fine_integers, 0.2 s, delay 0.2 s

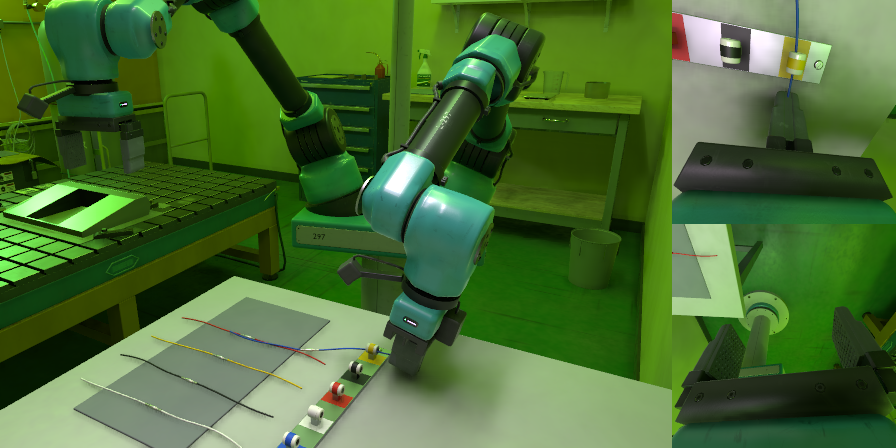R 668 -346 1078, 0 0 -100, 0 -100 0, 94. L 760 138 869, -6 -24 -97, -97 24 0, 0. Camera 1347 206 1257, -91 -25 -33, -26 97 0
66849,-34601,107798,-31415,-2,-2,9400,76048,13802,86911,18102,-23115,2262,0

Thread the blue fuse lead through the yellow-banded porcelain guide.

66853,-34592,107798,-31416,-2,0,9400,77226,18623,86897,18101,-23122,2261,0
